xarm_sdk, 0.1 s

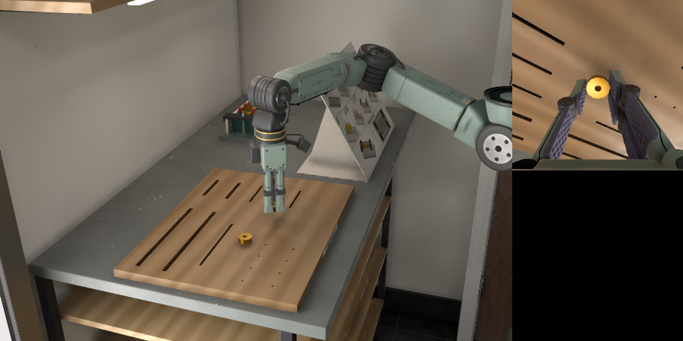R 720 173 68, -1 0 -100, -42 91 0, 28. Base. Camera 432 1324 690, 25 -87 -42, -97 -26 -3
arm.set_servo_cartesian([719.9, 173.0, 67.7, 179.9, -0.3, -155.2])
arm.set_gripper_position(199)
base.move(0.0, 0.0, 0.0)

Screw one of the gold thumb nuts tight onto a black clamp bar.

arm.set_servo_cartesian([738.1, 213.5, 92.7, 179.9, -0.3, -152.7])
arm.set_gripper_position(0)
base.move(0.1, 0.0, 0.0)
